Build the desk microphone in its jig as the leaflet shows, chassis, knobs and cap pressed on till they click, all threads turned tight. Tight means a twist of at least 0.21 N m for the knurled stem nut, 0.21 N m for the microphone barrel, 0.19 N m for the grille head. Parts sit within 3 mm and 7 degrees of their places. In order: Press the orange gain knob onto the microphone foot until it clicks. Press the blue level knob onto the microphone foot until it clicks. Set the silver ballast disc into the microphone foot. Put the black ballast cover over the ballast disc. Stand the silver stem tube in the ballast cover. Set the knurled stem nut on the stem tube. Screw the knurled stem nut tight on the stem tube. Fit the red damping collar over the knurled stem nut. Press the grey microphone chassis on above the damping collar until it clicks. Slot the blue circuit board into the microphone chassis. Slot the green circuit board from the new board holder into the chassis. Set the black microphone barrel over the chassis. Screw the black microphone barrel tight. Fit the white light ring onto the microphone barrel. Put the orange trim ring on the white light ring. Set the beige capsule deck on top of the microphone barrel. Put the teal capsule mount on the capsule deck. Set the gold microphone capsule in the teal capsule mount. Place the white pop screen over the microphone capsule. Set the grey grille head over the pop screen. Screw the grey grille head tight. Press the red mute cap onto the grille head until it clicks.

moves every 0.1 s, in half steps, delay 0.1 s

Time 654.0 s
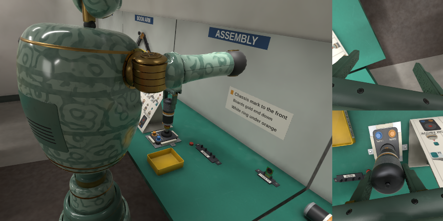C526 R512610484500600501447500585057e561540433 L396616554499600499400499510110e335553517

R500498500501524502500
R500498500502522499500
R500498500502516499500
R500500500500498500500
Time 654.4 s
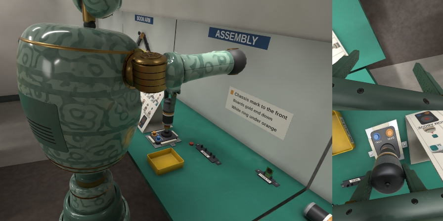C526 R512610484501600501457499590057e561539433 L396616554499600499400499510110e335553517

hold
hold
hold
hold
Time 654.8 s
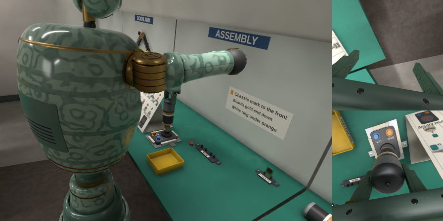C526 R512610484501600501455500590057e561539433 L396616554499600499400499510110e335553517

hold
hold
R499500498500504500500
R499500498500508500500
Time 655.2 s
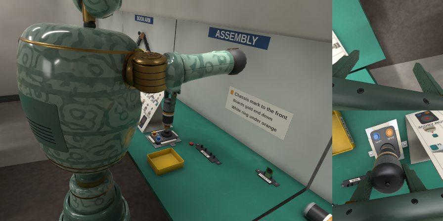C526 R512610484501600501456499590057e561539433 L396616554499600499400499510110e335553517

R499500498498512501500
R499500498498514501500
R500500500
hold
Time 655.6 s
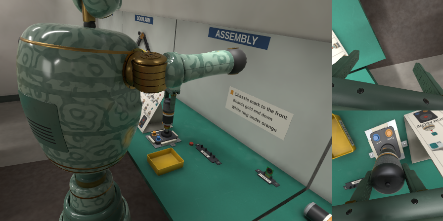C526 R512610483500600501461500592057e561539433 L396616554499600499400499510110e335553517

hold
hold
R500500500502496499511
R500500500502486499500
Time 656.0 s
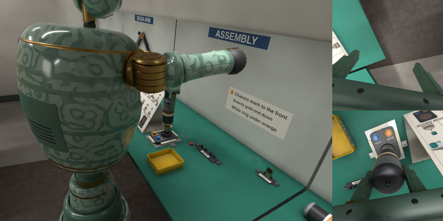C526 R512610483501600501458499591057e561539433 L396616554499600499400499510110e335553517

R500500500500464500500
R500500500500442500500
R500500500500434500500
R500500500500434500500
